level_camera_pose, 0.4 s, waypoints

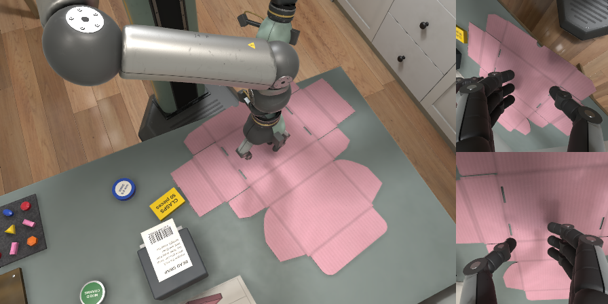R 75 750 359, 0 100 0, 82 0 58, 49, tips 0 -34 145, 23 32 146, 0 32 146, -23 32 146. L 91 702 540, -16 91 -37, 45 40 80, 55, tips 0 37 145, 23 -35 147, 0 -35 147, -23 -35 147. Base. Camera 835, 0 91 42, 100 0 0
R519687340500600500582500558049t500500500i500500500m500500500r500500500 L523675385484591463545540580055t500500500i500500500m500500500r500500500 B500500500

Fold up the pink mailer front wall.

R522696342500600500582500558050 L518688389486583446520555581055
